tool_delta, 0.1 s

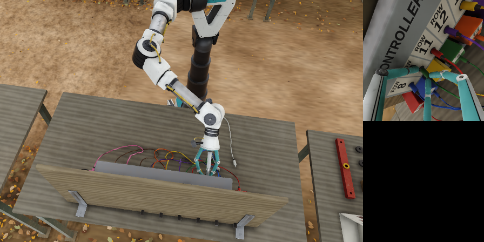R 166 1177 440, -6 73 -68, 6 68 73, 29, tips 0 -19 199, 5 20 197, -11 21 200. Base. Camera 1426, 5 85 53, 100 -5 0

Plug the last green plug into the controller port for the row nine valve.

R506487509503501501481t500497501i488482495m516482494 B500500500
